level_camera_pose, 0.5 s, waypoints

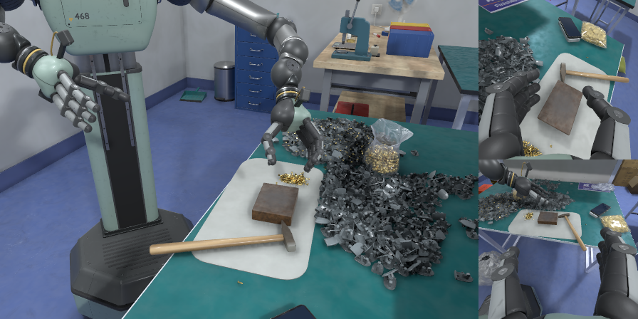R -265 249 692, 86 49 -16, -14 -7 -99, 126, tips 0 -75 145, 23 74 147, 0 74 147, -23 74 147. L 123 372 698, 2 59 -80, -98 -13 -13, 70, tips 0 50 145, 23 -38 147, 0 -38 147, -23 -38 147. Camera 501, 0 47 88, 100 -1 0
R434562423586549484486493401126t500500500i500500500m500500500r500500500 L531593424502559420402487487070t500500500i500500500m500500500r500500500

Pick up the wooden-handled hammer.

L523594413512570429410478463043t500481500i500511500m500510500r500511500
